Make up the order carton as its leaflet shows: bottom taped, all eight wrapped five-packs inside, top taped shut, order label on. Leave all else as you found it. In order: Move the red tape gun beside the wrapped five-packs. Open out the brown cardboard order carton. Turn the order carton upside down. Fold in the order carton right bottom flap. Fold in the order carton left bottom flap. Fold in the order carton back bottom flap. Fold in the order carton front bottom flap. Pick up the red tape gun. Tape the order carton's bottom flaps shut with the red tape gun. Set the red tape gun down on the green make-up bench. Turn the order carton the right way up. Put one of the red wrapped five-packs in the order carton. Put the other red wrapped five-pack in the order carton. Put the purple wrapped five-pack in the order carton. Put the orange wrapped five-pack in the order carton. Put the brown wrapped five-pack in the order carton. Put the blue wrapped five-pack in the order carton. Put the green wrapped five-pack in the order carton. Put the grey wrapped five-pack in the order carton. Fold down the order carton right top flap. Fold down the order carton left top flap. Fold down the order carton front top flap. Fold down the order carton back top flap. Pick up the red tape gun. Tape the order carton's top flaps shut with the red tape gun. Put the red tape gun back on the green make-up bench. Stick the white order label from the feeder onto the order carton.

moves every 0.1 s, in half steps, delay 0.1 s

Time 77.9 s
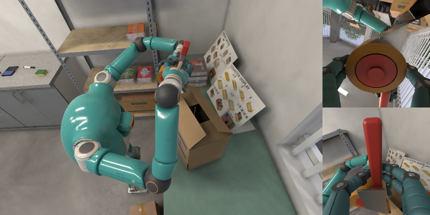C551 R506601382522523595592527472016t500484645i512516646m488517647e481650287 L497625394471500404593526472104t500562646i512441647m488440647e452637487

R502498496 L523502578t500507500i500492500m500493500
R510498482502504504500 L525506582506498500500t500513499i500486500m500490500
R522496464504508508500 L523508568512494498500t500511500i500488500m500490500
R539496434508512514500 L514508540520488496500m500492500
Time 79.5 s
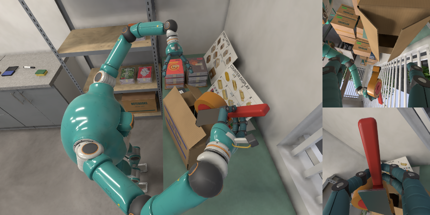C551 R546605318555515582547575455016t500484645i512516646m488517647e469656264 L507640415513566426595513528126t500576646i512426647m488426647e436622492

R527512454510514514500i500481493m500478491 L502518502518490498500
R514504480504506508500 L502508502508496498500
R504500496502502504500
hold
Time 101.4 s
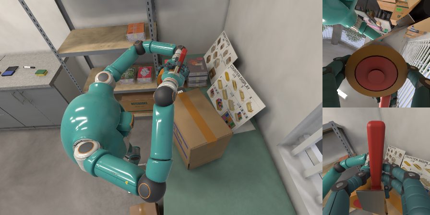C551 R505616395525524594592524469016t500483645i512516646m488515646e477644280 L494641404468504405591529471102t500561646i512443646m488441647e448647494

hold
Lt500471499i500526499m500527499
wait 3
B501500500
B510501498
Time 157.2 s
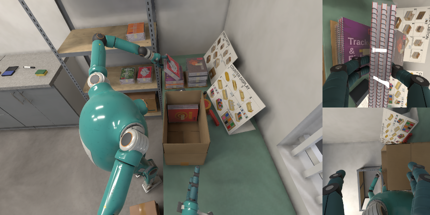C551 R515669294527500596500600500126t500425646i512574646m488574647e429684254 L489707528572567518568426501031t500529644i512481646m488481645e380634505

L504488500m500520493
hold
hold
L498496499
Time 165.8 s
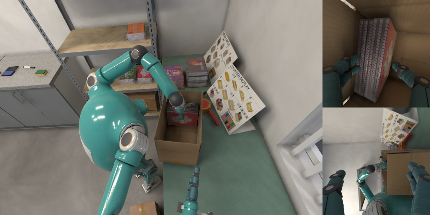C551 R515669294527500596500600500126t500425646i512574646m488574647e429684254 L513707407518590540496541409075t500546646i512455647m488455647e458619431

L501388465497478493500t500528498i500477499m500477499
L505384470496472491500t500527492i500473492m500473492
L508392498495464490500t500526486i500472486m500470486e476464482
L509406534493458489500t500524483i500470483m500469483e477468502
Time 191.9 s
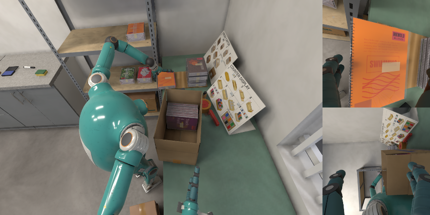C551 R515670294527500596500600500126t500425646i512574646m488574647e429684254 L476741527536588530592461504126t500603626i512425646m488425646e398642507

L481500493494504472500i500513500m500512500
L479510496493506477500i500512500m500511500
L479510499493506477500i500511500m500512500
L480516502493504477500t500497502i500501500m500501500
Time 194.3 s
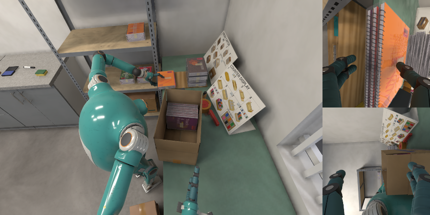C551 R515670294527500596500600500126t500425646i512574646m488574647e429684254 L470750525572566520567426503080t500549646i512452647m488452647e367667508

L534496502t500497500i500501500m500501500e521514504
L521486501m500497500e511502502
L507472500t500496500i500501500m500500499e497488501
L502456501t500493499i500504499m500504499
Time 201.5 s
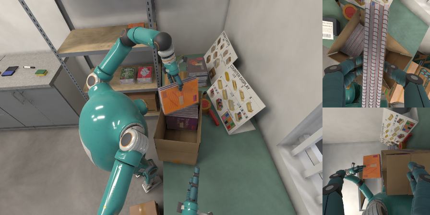C551 R515670294527500596500600500126t500425646i512574646m488574647e429684254 L506645394524596486538478410031t500519644i512471646m488470646e445609456

L501568472515534502500
L500558462522540502500
L500552458525542502500
L501554461525542502500e525510445
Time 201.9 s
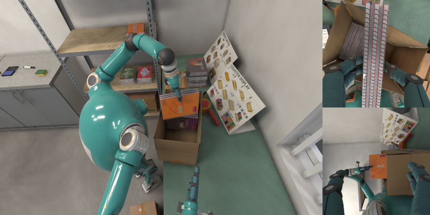C551 R515669294527500596500600500126t500425646i512574646m488574647e429684254 L506661388520598493511490401031t500519644i512471646m488470646e453615450

L501558465525538502500t500478489
L499566468523532500500
L498584477522520499500
L496598483520508498500
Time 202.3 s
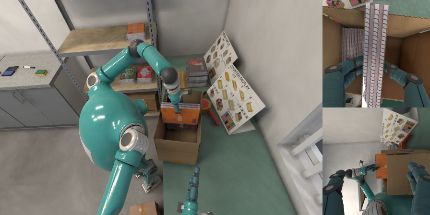C551 R515669294527500596500600500126t500425646i512574646m488574647e429684254 L507673381518598504487506401031t500519644i512471646m488471646e456618441

L497604489518502497500
L498602492517502496500
L498594499512502496500
L499582509508502498500
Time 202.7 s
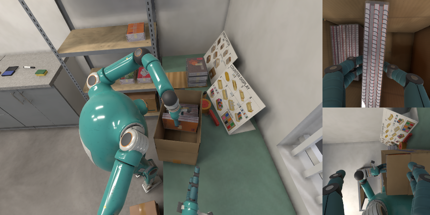C551 R515670294527500596500600500126t500425646i512574646m488574647e429684254 L506696379520597517482520404031t500518644i512471646m488470646e461626434

L503570518506502499500
L503562521
L503548518
L500536512
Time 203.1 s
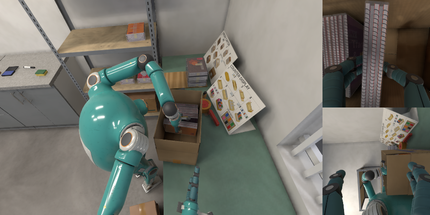C551 R515669294527500596500600500126t500425646i512574646m488574647e429684254 L507714382521596520481524405031t500518644i512471646m488470646e465633433

L500520504
L499508502
L500502500
hold
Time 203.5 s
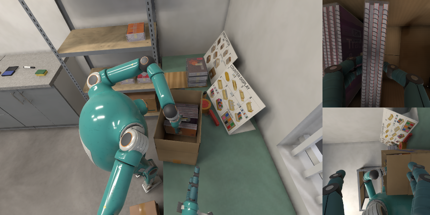C551 R515669294527500596500600500126t500425646i512574646m488574647e429684254 L507719383522596520481524405031t500518643i512471646m488470646e465636434

hold
L500506500t500489496i500510498m500510498
L500508500t500501500i500501500m500501500
L501504503506500499500t500502500i500499500m500499500
L500502504510500499500t500503500i500498500m500498500
L501494506515500498500t500503500i500496500m500496500
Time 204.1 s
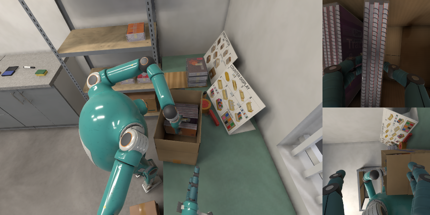C551 R515670294527500596500600500126t500425646i512574646m488574647e429684254 L507720384522595523482527405035t500521644i512469646m488469646e465636433

L500486507518500497500
L501478513518500497500m500498500
L504474519515500498500m500502500
L503472521509500496500t500504500m500503500
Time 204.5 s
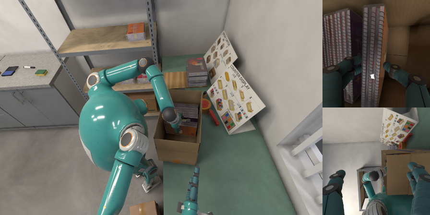C551 R515669294527500596500600500126t500425646i512574646m488574647e429684254 L508715387524590536482540410040t500523644i512465646m488466646e465633428

L502474515m500503500
L501484510i500502500m500501500
Li500504500
hold
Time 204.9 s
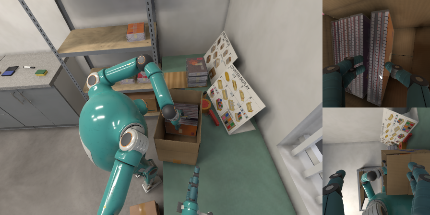C551 R515669294527500596500600500126t500425646i512574646m488574647e429684254 L508712389525590537483541411043t500527644i512466646m488470646e464631429

Lt500499500
L500498500t500506501i500497500m500496501
L497484493t500518501i500488500m500487500
L491464487500498500500t500528501i500480500m500479500
L492430486499492497500t500527500i500474500m500474500e483460489
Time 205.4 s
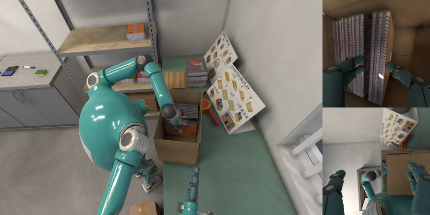C551 R515669294527500596500600500126t500425646i512574646m488574647e429684254 L508711389525590537483541411050t500533645i512466647m488466647e463630429

L497404489499486494500t500527500i500474500m500476500e476448490
L506388501500478493500t500525499i500472498m500472498
L514388518498470492500t500525495i500472493m500471493
L519400541496464488500t500524490i500471487m500470487
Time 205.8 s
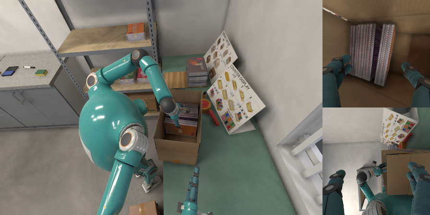C551 R515669294527500596500600500126t500425646i512574646m488574647e428684254 L507691387524589539493542409115t500567646i512435647m488436647e459620427

L522412563498460485500t500527482i500472483m500471483
L522432585498458485500t500521484
L523450599496456483500
L523462606496456483500
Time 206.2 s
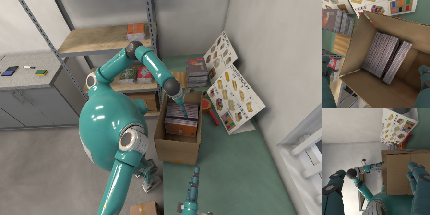C551 R515669294527500596500600500126t500425646i512574646m488574647e429684254 L512672400521588543524538411126t500597631i512402632m488402632e454612433

L521466603498458485500
L515474578500468488500
L509484550500480493500
L505492522500490496500
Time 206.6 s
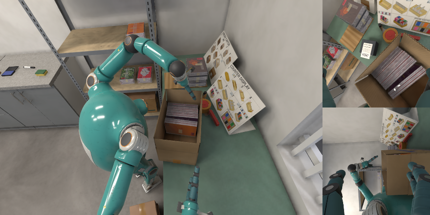C551 R515669294527500596500600500126t500425646i512574646m488574647e429684254 L515665421517586547553532422126t500602626i512399630m488398629e451610443

hold
L500500500
hold
B500500499
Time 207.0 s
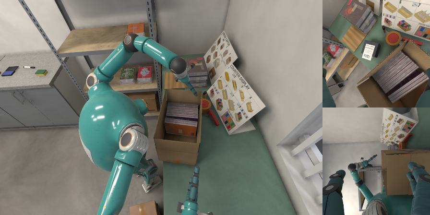C551 R515669294527500596500600500126t500425646i512574646m488574647e429684254 L516664424517586548557531424126t500602626i512399630m488398629e450610444

B502502490
B506507474
B510511456
B513514443
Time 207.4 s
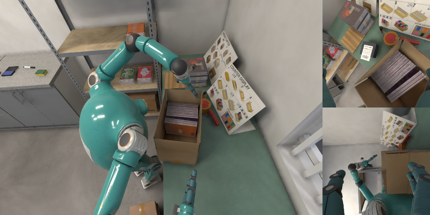C551 R511670290532500595500600500126t500425646i512574646m488574647e424684255 L519664421519586547553531421126t500602626i512399630m488398629e452610445

B515515437
B515515439
B513513446
B509510459
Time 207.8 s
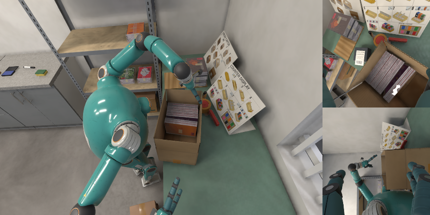C551 R495669284549500587500600500126t500425646i512574646m488574647e404684265 L526664411527586543538531413126t500602626i512399630m488398629e465610446

B505506476
hold
hold
hold
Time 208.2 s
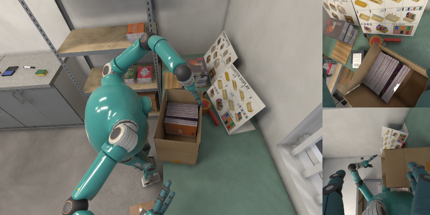C551 R489669283554500584500600500126t500425646i512574646m488574647e395684270 L528664407530586541533531411126t500602626i512399630m488398629e471610446

hold
hold
R501500504500498500500e504508499 L503504519499494498500
R502500509500496500500e509516498 L509510544499486496500
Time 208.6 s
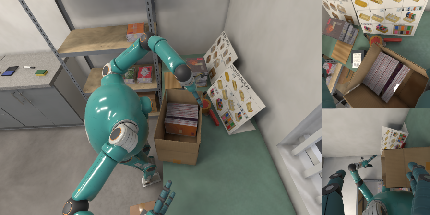C551 R490669283554500584500600500126t500425646i512574646m488574647e395684270 L528664407530586541533531411126t500602626i512399630m488398629e471610446

R504500518500492500500e515520498 L516518577498476493500
R506500524500490500500e520520495 L522524603496466491500
R507500527500488500500e520520495 L526528619496462491500
R505498526500488500500e521520493 L526522619495462488500
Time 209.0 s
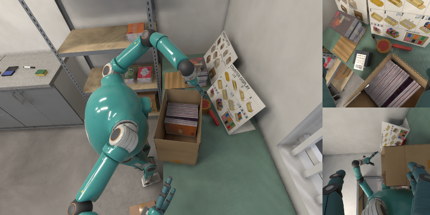C551 R490670287548500588500600500126t500425646i512574646m488574647e398688269 L532669426526585545552527419126t500602626i512399630m488398629e472611456

R505500526500488500500e522520494 L525528621494462490500
R505500526500488500500e522518494 L525526621497462489500
R507500527500488500500e522512494 L525530621496460491500
R508498525500488500500 L525526621497460489500
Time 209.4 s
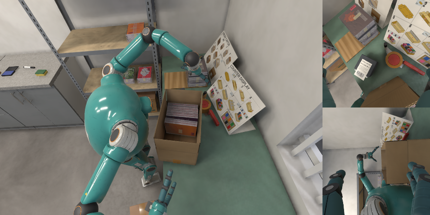C551 R491670292540500592500600500126t500425646i512574646m488574647e403692268 L537675452519585549575520437126t500602626i512399630m488398629e470614470

R506500524500488500500 L525528621497462489500
R505500526500488500500 L526524619497462489500
R505500526500488500500 L524530618497462489500
R506500524500490500500 L523534620497462489500
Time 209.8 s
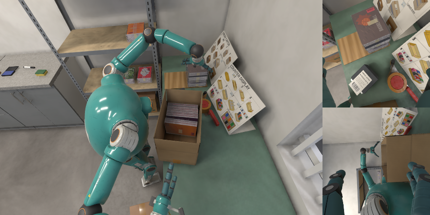C551 R493669298532500595500600500126t500425646i512574646m488574647e407693266 L542681479511585551592511462126t500602626i512399630m488398629e470620481

R504500516500494500500 L522540618496468491500
R502500507 L518544617498476493500
R501500502500498500500 L515550614498480493500
L515554612498482493500
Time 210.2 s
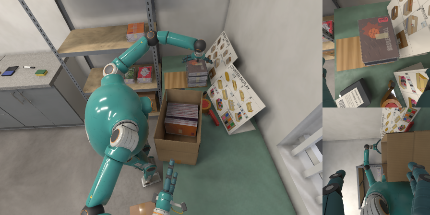C551 R493669301527500596500600500126t500425646i512574646m488574647e410693265 L546691508504586551599504485126t500602626i512399630m488398629e471632490

L515556612500482494500
L514552603499482496500
L510540579499486496500
L507526552499492496500
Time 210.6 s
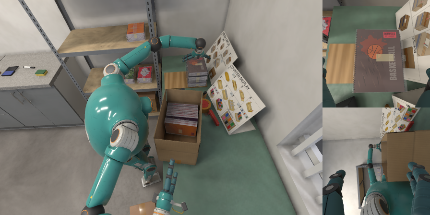C551 R493669301527500596500600500126t500425646i512574646m488574647e410693265 L548702529500587550600501498126t500602626i512399630m488398629e474644492

L504512524
hold
hold
L500500500
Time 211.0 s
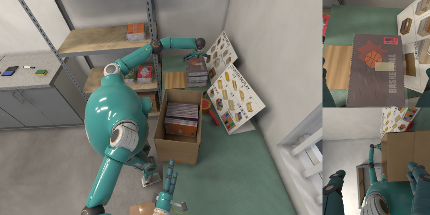C551 R493669301527500596500600500126t500425646i512574646m488574647e410693265 L549704532501587550600500499126t500602626i512399630m488398629e475646492

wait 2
L502530509
L502558517
L502568517
L502556515
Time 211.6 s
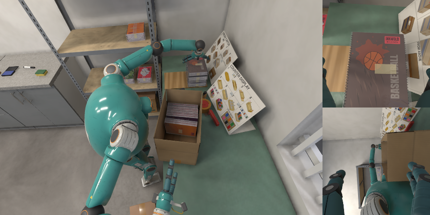C551 R493670301527500596500600500126t500425646i512574646m488574647e410693265 L549710534500587550600500499126t500602626i512399630m488398629e476650492

L500550506
L499542502
L496524501
L490508499
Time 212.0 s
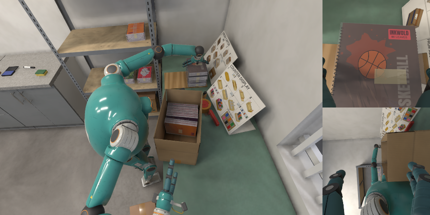C551 R493669301527500596500600500126t500425646i512574646m488574647e410693265 L549721536501587550600500499126t500602626i512399630m488398629e477657491

L471500498498500499500
L455500498494498500500e460458547
L444498499491498502500t500498501
L446498500491498502500
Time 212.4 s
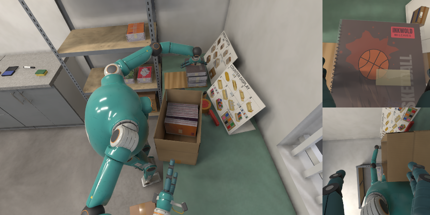C551 R493670301527500596500600500126t500425646i512574646m488574647e410693265 L544722536501588548600499499126t500603625i512399630m488398629e471652498

L467500499
L488500499
hold
hold
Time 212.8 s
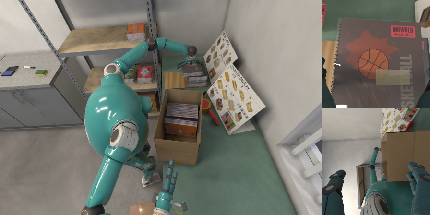C551 R493669301527500596500600500126t500425646i512574646m488574647e410693265 L536722535500589545600500501126t500602625i512399630m488398629e465647504

L494480500497500489500i500505503m500505503
L490462499494498478500i500513508m500513508
L486458498493498471500i500513508m500513508
L485470494491502471500i500512508m500512508
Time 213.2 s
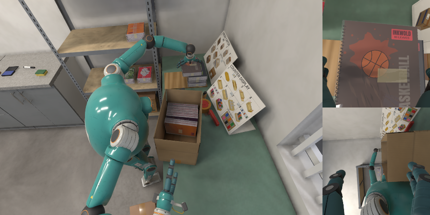C551 R493669301527500596500600500126t500425646i512574646m488574647e410693265 L535718535507590543600492502126t500601626i512404633m488403632e460643508

L482478491492502469500i500511508m500511507
L480484490492502467500i500512508m500512508
L478490490492504467500i500513507m500512508
L476496489490504468500t500501500i500514505m500511506
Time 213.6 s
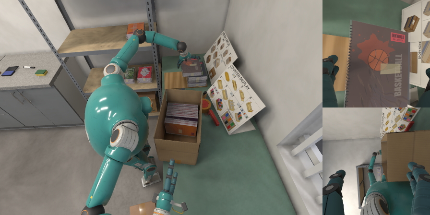C551 R493670301527500596500600500126t500425646i512574646m488574647e410693265 L532713533528588538595469502126t500601626i512418642m488417641e445638517

L477502494491504473500i500513502m500513503
L480506497490506477500i500512501m500513501
R500500500 L482510499489508480500i500511500m500512500
L481514501488508484500i500510500m500511500
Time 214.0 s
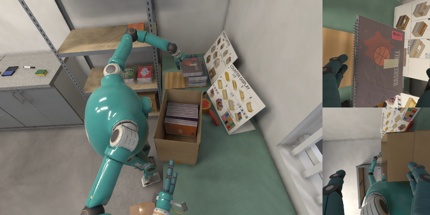C551 R493669301527500596500600500126t500425646i512574646m488574647e410693265 L528713531548582531586450501126t500602626i512434647m488432647e431638523

L485518502487508486500t500496503i500501501m500501501
L487520503489506487500t500488509i500507502m500507502
L489520501493504488500t500493506i500503500m500504500
L492518500497504489500t500491507i500502499m500502499
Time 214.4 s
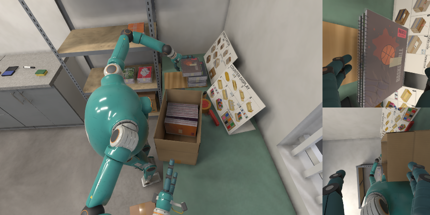C551 R493669301527500596500600500126t500425646i512574646m488574647e410693265 L524716531558579521580440502126t500599629i512441648m488439648e422641526

L492516500499502489500t500490508i500500498m500501498
L494516500499500489500t500483512m500501499
L496516501500500492500t500478511
L498514501500500494500t500475506e498504501
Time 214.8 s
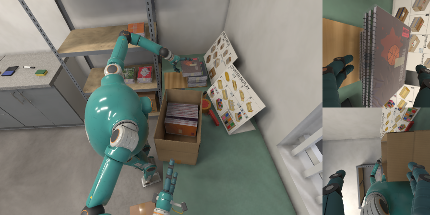C551 R493669301527500596500600500126t500425646i512574646m488574647e410693265 L523720531565574519575434501125t500586639i512444647m488444646e419644528

L500510500500500494500
L500508500t500487500
L500506500501500498500t500494502i500505501m500504501
Lt500487503i500513501m500513501
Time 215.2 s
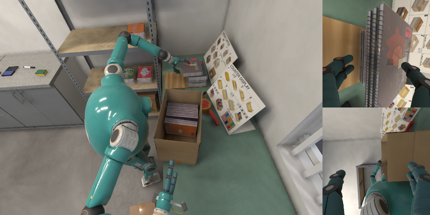C551 R493669301527500596500600500126t500425646i512574646m488574647e410693265 L522723531568571519572431502100t500561645i512444646m488445646e418645528

Lt500497500i500500501m500499500
Lt500493499i500504500m500504500
L502500501t500502498i500503499m500502499
L518500501t500493499i500510499m500511499
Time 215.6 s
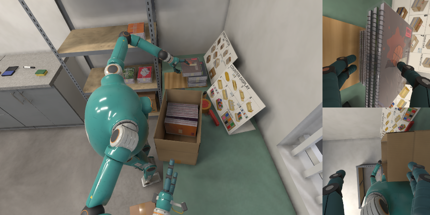C551 R493669301527500596500600500126t500425646i512574646m488574647e410693265 L522723531568571519572430501088t500554647i512449647m488449647e418645528

L535500501t500490500i500511500m500511500
L539500500t500488500i500512500m500512500
L534498499t500503500i500512500m500512500
L521488499i500512500m500512500
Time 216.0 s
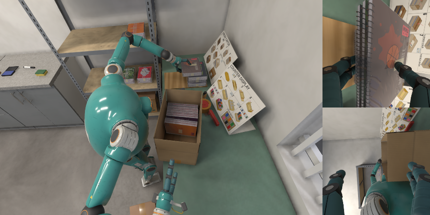C551 R493669301527500596500600500126t500425646i512574646m488574647e410693265 L528722531568571519572430501069t500546646i512461647m488460647e423646527

L508472500t500499500i500503500m500502500
L502452501t500484498i500509498m500508498
L499446498t500472496i500515496m500514496e489470495
L504440499t500473495i500519495m500517495e494466492
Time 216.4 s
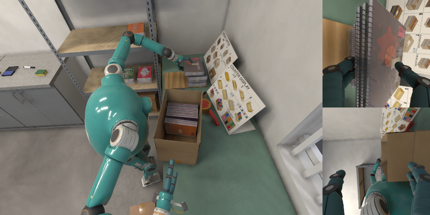C551 R493669301527500596500600500126t500425646i512574646m488574647e410693265 L531717532568571519572430501061t500545646i512467647m488468646e424644527

L513434499t500478495i500519495m500517496
L523434500t500479494i500523494m500522495
L529434500i500523494m500522495
L532444498t500480493i500522494m500522494
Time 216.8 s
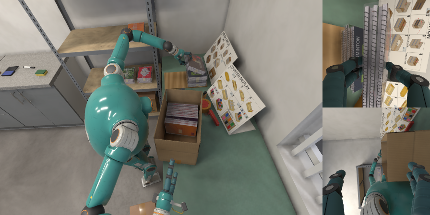C551 R493669301527500596500600500126t500425646i512574646m488574647e410693265 L535702532568571519572430501032t500527644i512478645m488478645e425637524

L530454498t500479493
L521470498t500478492i500518494m500519494
L508484500
hold
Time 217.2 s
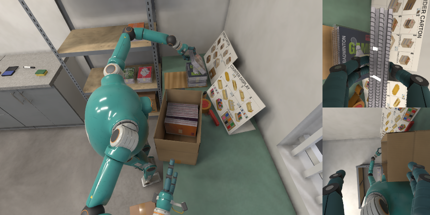C551 R493669301527500596500600500126t500425646i512574646m488574647e410693265 L540695531567571519573431501031t500528644i512480646m488480646e428636523

L500492500
hold
hold
L509494498501500504500
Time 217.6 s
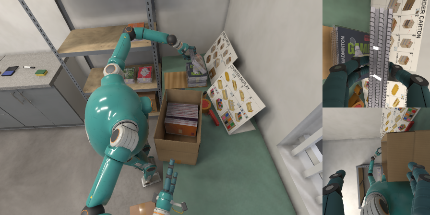C551 R493669301527500596500600500126t500425646i512574646m488574647e410693265 L540694532567571519573431501031t500528644i512480646m488480646e429636523

L523488500500500515500
L539480500499500527500
L550476499500500537500
L548466492500504537500
